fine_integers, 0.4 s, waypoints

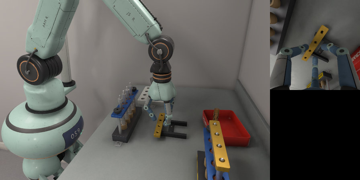R 443 -1 49, 0 0 -100, 100 -1 0, 41, tips 0 -28 146, 25 14 146, -25 15 146. Base. Camera 511 -525 406, -27 87 -41, 96 26 -7
44267,-71,4862,-22302,-22118,16,4144,0,-2850,14620,2501,1395,14627,-2481,1505,14616,0,0,0

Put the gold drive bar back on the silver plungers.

44133,64,2822,-22304,-22109,23,4167,0,-2850,14626,2509,1408,14625,-2581,1551,14615,18,6,1
